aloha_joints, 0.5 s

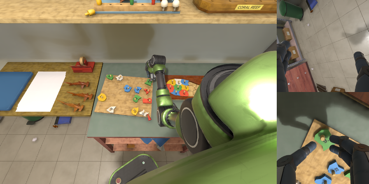R joints 28 20 87 15 -70 157, 595 -459 65, -1 0 -100, -100 9 1, 26, tips 0 -22 146, 12 22 146, -12 21 146. L joints 85 -12 113 0 -108 -64, 189 526 2, 59 14 -80, -72 -36 -60, 126, tips 0 75 145, 12 -74 147, -12 -74 147. Torso joints 625. Base. Head -32 56. Camera 93 -38 819, 47 -30 -83, -53 -85 0
[1.484, -0.213, 1.979, 0.002, -1.891, -1.111, 1.00, 0.000, 0.075, 0.145, 0.012, -0.074, 0.147, -0.012, -0.074, 0.147, 0.481, 0.348, 1.514, 0.263, -1.222, 2.739, 0.21, 0.000, -0.022, 0.146, 0.012, 0.022, 0.146, -0.012, 0.021, 0.146, 0.625, 0.000, 0.000, 0.000, -0.557, 0.977]

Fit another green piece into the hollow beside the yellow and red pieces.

[1.484, -0.213, 1.979, 0.002, -1.891, -1.111, 1.00, 0.000, 0.075, 0.145, 0.012, -0.074, 0.147, -0.012, -0.074, 0.147, 0.472, 0.345, 1.513, 0.258, -1.210, 2.751, 0.21, 0.000, -0.022, 0.146, 0.012, 0.022, 0.146, -0.012, 0.020, 0.147, 0.625, 0.000, 0.000, 0.000, -0.557, 0.977]
